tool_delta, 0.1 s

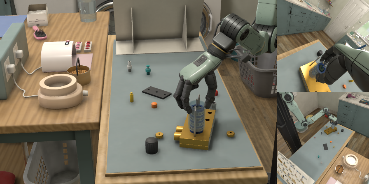R 157 670 1261, -2 100 0, -95 -1 -31, 45, tips 20 21 148, 31 85 150, 8 85 150, -14 52 67. Base. Camera 808, -1 44 90, 100 3 0

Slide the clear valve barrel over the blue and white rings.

R500499505500500500486t500510499i500496500m500495499r500500500 B500500500
